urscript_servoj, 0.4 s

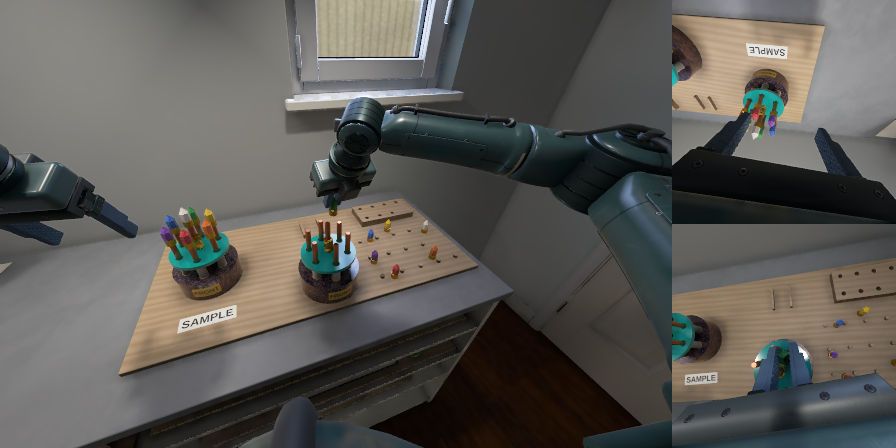R joints 101 30 -89 97 76 -75 -127, 559 -66 232, 50 15 -85, 29 -96 0, 15. L joints 82 69 -50 123 -97 103 50, 428 306 285, 45 2 -90, -3 100 1, 90. Torso joints 402. Base. Head -8 36. Camera 116 -12 495, 80 -11 -59, -14 -99 0
servoj([1.7638, 0.5174, -1.5607, 1.6915, 1.3178, -1.3173, -2.2125]) # right
rq_move(219) # right
servoj([1.4385, 1.1965, -0.8804, 2.1412, -1.6896, 1.8030, 0.8811]) # left
rq_move(46) # left
set_torso([0.402])
set_base([0.000, 0.000, 0.0000])
set_head([-0.1381, 0.6339])

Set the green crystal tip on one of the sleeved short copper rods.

servoj([1.7421, 0.4520, -1.5697, 1.6951, 1.2794, -1.3177, -2.1395]) # right
rq_move(233) # right
servoj([1.4383, 1.1978, -0.8795, 2.1414, -1.6888, 1.8014, 0.8804]) # left
set_base([0.000, 0.000, -0.0003])
set_head([-0.1398, 0.6341])
